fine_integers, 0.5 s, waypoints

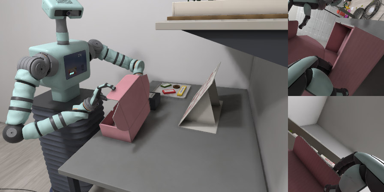R 419 -164 234, 98 22 3, -3 -1 100, 26, tips 13 20 104, 18 59 105, 3 59 105. L 469 40 112, 38 2 -93, -5 100 0, 26, tips 13 -20 105, 18 -59 106, 3 -60 106. Base. Camera 881 -917 578, -35 85 -39, 93 37 -3
41924,-16394,23447,10757,13407,13837,2606,1282,2029,10406,1806,5873,10512,293,5917,10464,46930,3967,11182,-644,27523,174,2641,1326,-2018,10467,1764,-5874,10561,275,-5964,10571,0,0,0

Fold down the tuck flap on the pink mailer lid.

42090,-13009,22773,10750,13408,13831,2488,1276,1934,10458,1701,5576,10519,294,5925,10460,46934,3995,11192,-650,27524,192,2553,1320,-2031,10467,1761,-5874,10558,385,-5768,10506,-5,-13,0
